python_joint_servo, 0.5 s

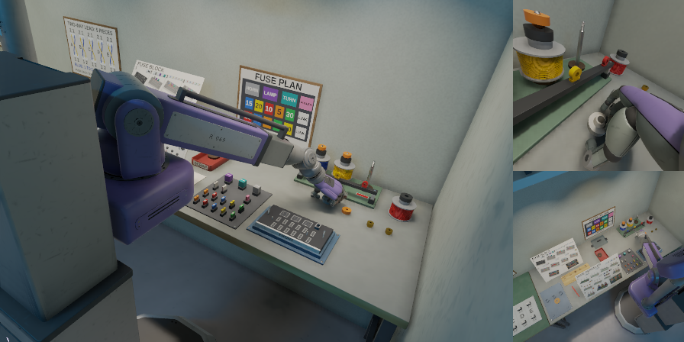R joints 28 67 79 -28 -31 71, 615 -324 5, 32 10 -94, 29 -96 0, 34, tips 15 11 111, 15 84 112, 7 36 86, -8 31 77, -18 32 68. Torso joints 688. Base. Camera -396 -541 656, 77 40 -49, 50 -86 10
arm.servo_j([0.488, 1.168, 0.079, -0.486, -0.533, 1.245])
arm.gripper.move(0.034)
arm.move_thumb(0.015, 0.011, 0.111)
arm.move_index(0.015, 0.084, 0.112)
arm.move_middle(0.007, 0.036, 0.086)
arm.move_ring(-0.008, 0.031, 0.077)
arm.move_little(-0.018, 0.032, 0.068)
torso.move(0.688)
base.move(0.000, 0.000, 0.000)

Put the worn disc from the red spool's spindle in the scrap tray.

arm.servo_j([0.530, 1.328, 0.086, -0.191, -0.620, 0.822])
arm.gripper.move(0.033)
arm.move_thumb(0.015, 0.012, 0.110)
arm.move_index(0.015, 0.084, 0.111)
arm.move_ring(-0.008, 0.031, 0.078)
arm.move_little(-0.018, 0.032, 0.071)
